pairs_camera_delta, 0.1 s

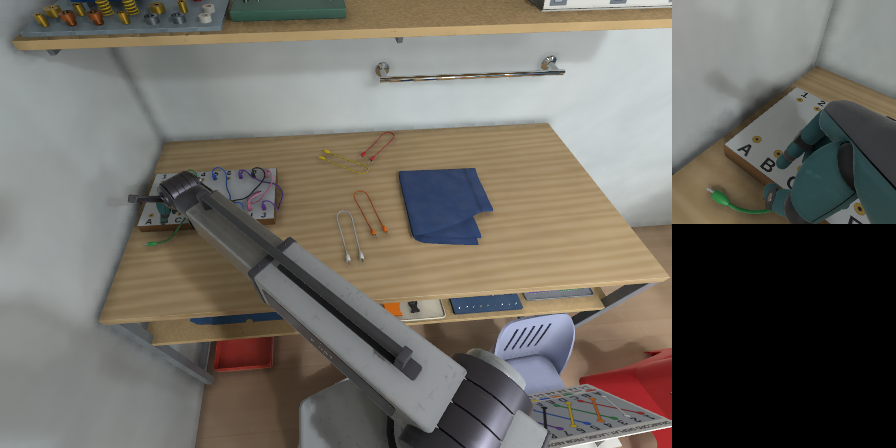R -475 -23 870, -43 67 60, -34 -74 58, 4, tips 15 31 122, 15 64 122, 6 36 86, -8 31 78, -18 32 70. Base. Head -5 53. Camera 1606, 0 -60 -80

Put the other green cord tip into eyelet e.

position x=-2 y=+18 z=-3 rotation rx=-2.0 ry=-1.6 rz=+8.7 grip=+1 thumb thumb_x=+0 thumb_y=+0 thumb_z=+0 index index_x=+0 index_y=+0 index_z=+0 middle middle_x=+0 middle_y=+0 middle_z=+0 ring ring_x=+0 ring_y=+0 ring_z=+0 little little_x=+0 little_y=+0 little_z=-1 | base forward=+0 left=+0 turn_left=+0.0
